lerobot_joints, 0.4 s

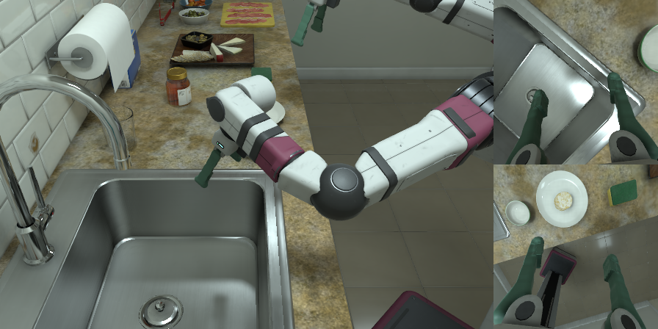R joints 107 -2 25 -159 109 -162, 541 89 1151, 24 6 -97, 25 -97 0, 100. L joints 21 75 86 -110 85 11, 467 457 971, 40 7 -91, 16 -99 0, 100. Torso joints 716. Camera -111 947 1522, 58 -57 -58, -70 -71 0
{"right_j1.pos": 107.3, "right_j2.pos": -2.0, "right_j3.pos": 25.0, "right_j4.pos": -159.0, "right_j5.pos": 109.1, "right_j6.pos": -162.0, "right_grip.pos": 100, "left_j1.pos": 20.9, "left_j2.pos": 74.6, "left_j3.pos": 86.3, "left_j4.pos": -110.4, "left_j5.pos": 85.4, "left_j6.pos": 11.2, "left_grip.pos": 100, "t1.pos": 715.9}

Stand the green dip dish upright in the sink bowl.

{"right_j1.pos": 107.2, "right_j2.pos": -1.9, "right_j3.pos": 25.1, "right_j4.pos": -158.9, "right_j5.pos": 109.2, "right_j6.pos": -161.9, "right_grip.pos": 100, "left_j1.pos": 33.8, "left_j2.pos": 60.3, "left_j3.pos": 91.8, "left_j4.pos": -118.0, "left_j5.pos": 100.5, "left_j6.pos": 5.8, "left_grip.pos": 100, "t1.pos": 715.9}
